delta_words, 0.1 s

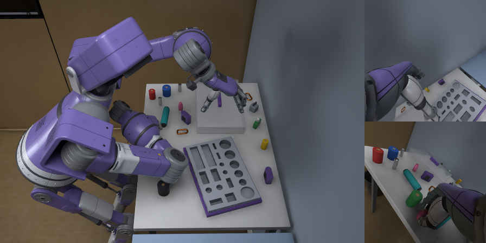R -143 1105 904, 0 100 0, 93 0 38, 26, tips 15 26 124, 24 66 126, 6 67 125, -10 40 66. L 123 757 721, 0 100 0, -100 0 -1, 96, tips 15 12 123, 21 -106 124, 4 -106 125, -13 -107 122. Base. Camera 1141, 0 75 66, 100 0 0

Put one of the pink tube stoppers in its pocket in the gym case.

R down 3 tipaway 0 close 9t500505500i500494500m500495500r500500500 L right 0 B500500500
